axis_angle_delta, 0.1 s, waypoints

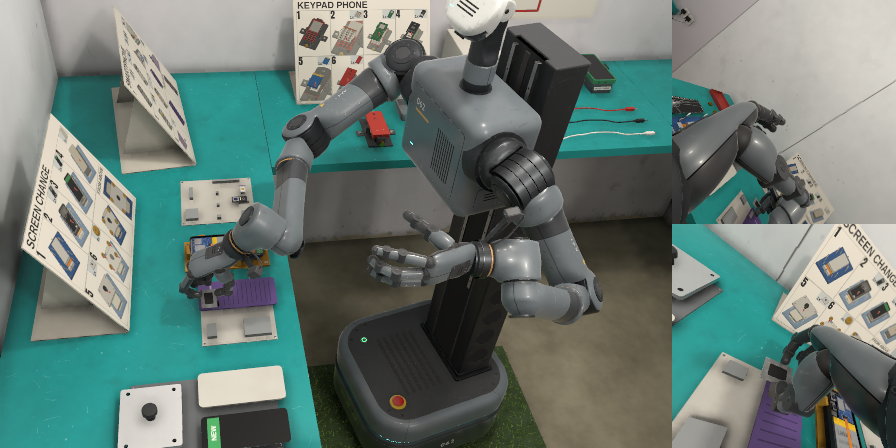R 658 61 52, 3 -1 -100, 93 -36 3, 13, tips 17 25 108, 26 64 109, 6 44 69, -13 41 62. L 392 319 380, 60 -79 10, -80 -60 -1, 96, tips 17 13 122, 29 -106 123, 6 -107 125, -18 -107 121. Base. Camera 855 1019 1164, -33 -66 -68, -92 39 7

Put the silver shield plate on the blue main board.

right position: -0.7 -5.0 0.4; rotation: 0.18 0.98 0.00 1.3; gripper: 1.1; thumb: 0.1 0.1 0.0; index: 0.0 -0.1 0.0; middle: 0.0 0.0 0.1; ring: 0.0 0.0 0.1
left position: 0.0 -0.1 0.0
base: 0.0 0.0 0.0
